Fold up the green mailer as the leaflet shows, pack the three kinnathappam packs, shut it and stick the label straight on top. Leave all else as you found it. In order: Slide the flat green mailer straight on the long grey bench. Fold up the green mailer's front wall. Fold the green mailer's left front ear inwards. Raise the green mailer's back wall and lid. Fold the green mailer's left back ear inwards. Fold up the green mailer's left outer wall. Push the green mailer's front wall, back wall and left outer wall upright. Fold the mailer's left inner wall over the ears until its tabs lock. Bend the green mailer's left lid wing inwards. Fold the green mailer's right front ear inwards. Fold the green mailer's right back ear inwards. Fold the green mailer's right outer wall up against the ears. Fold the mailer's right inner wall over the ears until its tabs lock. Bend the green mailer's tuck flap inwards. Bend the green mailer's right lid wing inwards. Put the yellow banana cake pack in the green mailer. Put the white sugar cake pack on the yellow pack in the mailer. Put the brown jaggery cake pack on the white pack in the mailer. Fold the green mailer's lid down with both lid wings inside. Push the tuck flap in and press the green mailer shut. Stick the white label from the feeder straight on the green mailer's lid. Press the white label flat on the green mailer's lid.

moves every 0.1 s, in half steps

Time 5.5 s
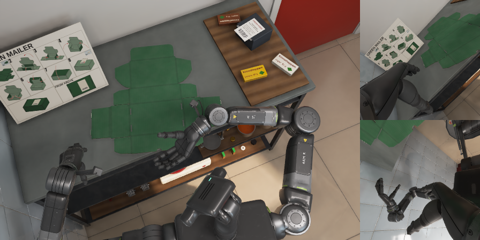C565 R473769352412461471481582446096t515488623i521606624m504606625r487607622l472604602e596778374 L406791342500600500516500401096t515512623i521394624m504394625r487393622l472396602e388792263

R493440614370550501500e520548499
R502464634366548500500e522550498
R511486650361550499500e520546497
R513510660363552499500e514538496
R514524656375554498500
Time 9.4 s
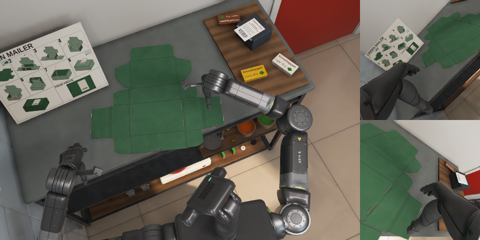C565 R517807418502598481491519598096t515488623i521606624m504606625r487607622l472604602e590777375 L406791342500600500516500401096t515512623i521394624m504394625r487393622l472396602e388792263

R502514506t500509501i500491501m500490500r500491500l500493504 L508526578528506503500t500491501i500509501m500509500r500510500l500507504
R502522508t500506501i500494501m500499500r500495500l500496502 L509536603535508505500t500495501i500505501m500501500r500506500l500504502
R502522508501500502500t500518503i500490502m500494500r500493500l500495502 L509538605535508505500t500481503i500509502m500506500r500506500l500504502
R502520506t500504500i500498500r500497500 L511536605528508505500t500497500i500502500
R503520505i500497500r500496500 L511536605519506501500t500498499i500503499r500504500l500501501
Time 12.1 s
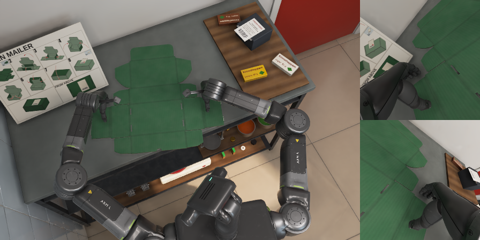C565 R516827423501599483491517598081t515499625i521594625m504597625r488595622l473593608e591787376 L410827413501599483509483402082t515500624i521405626m504403625r488405622l472404607e405764321

R505498472496498499500 L506498461
R508498469496494499500m500496501 L509498448496494499500i500501500
R511498470496490501500 L516498434496490499500m500504500
R513498472498488501500m500496501 L519498423496486499500i499501500m500505500e473492443
R514500474498488501500 L522500418496486501500i499502500e472498439
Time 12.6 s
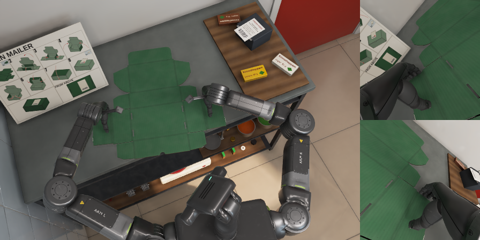C565 R518827416503598482485518597081t515499625i521594625m504595626r488595622l473593608e595788375 L413827400503598482516482403081t515500624i521405626m504404625r488405622l472404607e400761310

R514500474498486501500m500497501 L523500422498486501500m501504500
R512500474498486501500m500497500 L523500424498486501500
R512500474498486501500 L521500424498486499500
R512500474500486500500 L523500424498486499500m500502500
R510500477500488500500 L521500430498488499500
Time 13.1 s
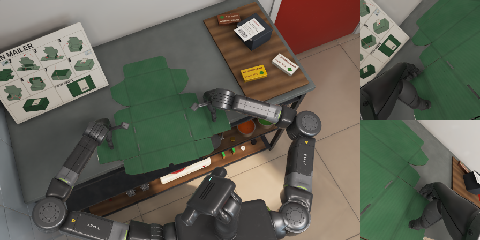C565 R521827410504598483473518595080t515499625i521594625m504593626r488595622l473593608e601788373 L418827381505598483527482405079t515500624i521406625m505406625r488405622l472404607e394762294

R509500479499490498500m500499500 L519500439498490501500
R506500484498492501500 L516500452498492501500
R505500486498492501500 L514500459498492499500
R504488491m500500499 L509480473498496499500
R501468498 L500448494499500498500i500499500m499501501
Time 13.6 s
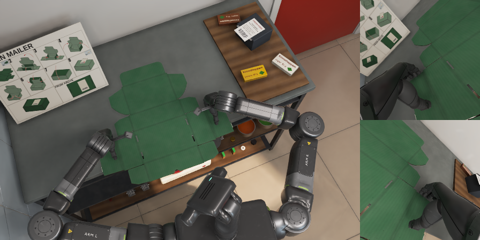C565 R522826407506598482467519593079t515499625i521594625m504593625r488595622l473594608e603789373 L421825371506598483532481407079t515500624i521406625m504407625r488405622l472404607e391765286

R497452503500498500500 L492434510504510499500m499499500
R492454500502498501500m500501500 L486452516510522497500
R481466491504496501500e486478504 L481478513515530494500m500499500
R472478479505494503500 L476492512517532493500
R463488470507492502500 L476496512519532493500
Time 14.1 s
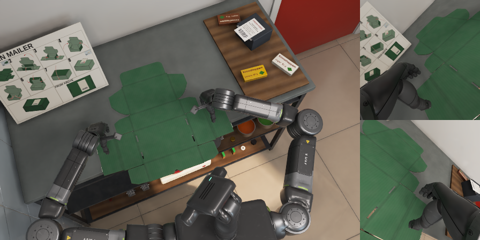C565 R517818405505599485464516592080t515499625i521594625m504594625r488595622l473594608e600784374 L416817376508599491512491401080t515500624i521405625m504406626r488405622l472404607e390768281

R460494467507490504500 L477496514519534493500
R460498465507490504500 L479496514519534495500
R460498465507490504500 L478494512517534495500
R459498463507490504500 L476494512519534495500
R459498463507490504500 L476496512519532493500
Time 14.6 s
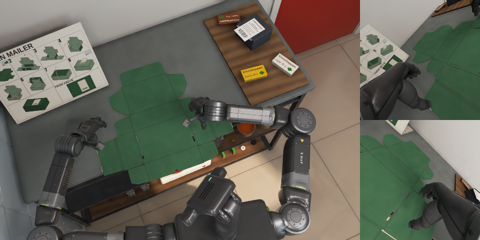C565 R507817397503600492456509589080t515499625i521594625m504594625r488595622l473594608e594784375 L410816380512599504483507402080t515500624i521405625m504406626r488405622l472404607e388775277

R459498463508490506500 L477496514519532493500
R459498463508490506500 L477496514517534495500
R459498463507490504500e470494504 L477496514519534495500
R459498463507490504500 L476496512519534495500
R457498464507490504500 L476496512519534493500
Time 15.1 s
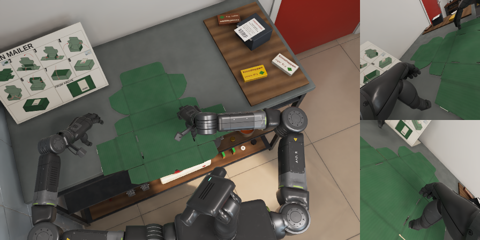C565 R495817389500600499448501585080t515499625i521594625m504594625r488595622l473594608e588783376 L404816384521597515457523413080t515500624i521405625m504406626r488405622l472404607e388777279

R458500466507490504500 L476496512517534495500
R457504470507492502500 L477494514519534495500
R457508472 L477494514519534495500
R456512474502498501500 L477496514519534493500
R457516476501498502500 L477496516517534493500
